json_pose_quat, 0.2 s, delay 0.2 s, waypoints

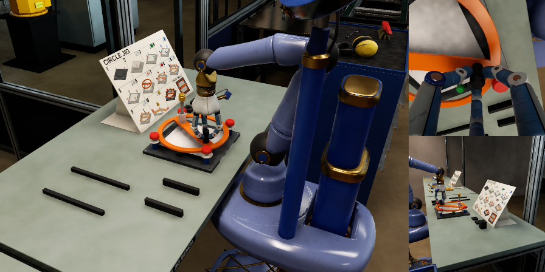R 271 5 88, 0 -1 -100, -55 84 0, 17, tips 0 -16 146, 14 10 146, -14 8 146. Base. Camera -182 974 747, 36 -77 -53, -90 -43 0
{"arm": {"position": [0.271, 0.005, 0.088], "rotation": [0.003, 0.287, -0.958, 0.003], "gripper": 0.017, "thumb": [0.000, -0.016, 0.146], "index": [0.014, 0.010, 0.146], "middle": [-0.014, 0.008, 0.146]}, "base": [0.000, 0.000, 0.000]}

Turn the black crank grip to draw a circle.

{"arm": {"position": [0.299, 0.032, 0.088], "rotation": [0.001, 0.117, -0.993, 0.002], "gripper": 0.002, "thumb": [0.000, -0.004, 0.141], "index": [0.002, -0.001, 0.139], "middle": [-0.001, 0.001, 0.139]}}
